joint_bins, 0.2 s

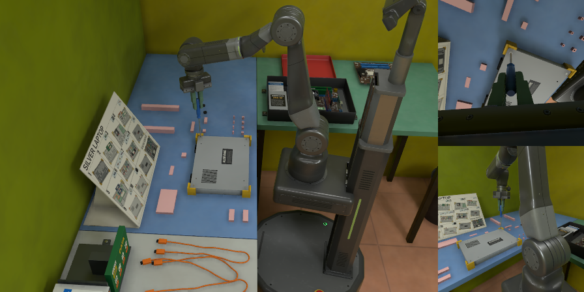R joints -2 24 81 8 80 -127, 504 -22 172, -10 13 -99, -80 -60 0, 13. Torso joints 373. Base. Camera 96 1314 1151, 18 -74 -65, -97 -24 0

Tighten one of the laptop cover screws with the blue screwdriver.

128 127 129 128 128 131 10 128 128 128 128
